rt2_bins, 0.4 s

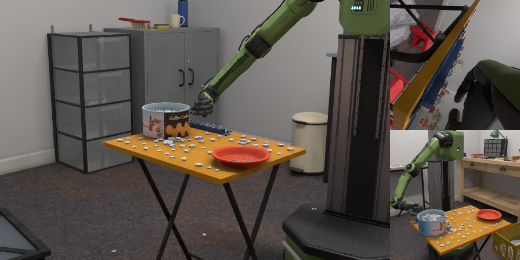R 276 -568 54, 95 -30 -11, 31 95 2, 4, tips 17 33 106, 19 61 108, 6 43 74, -10 40 66. Base. Camera 1836 419 444, -83 -51 -24, -53 85 1

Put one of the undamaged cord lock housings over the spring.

0 128 128 157 128 128 128 244 128 128 128 128 128 128 128 128 128 128 128 128 128 128 128
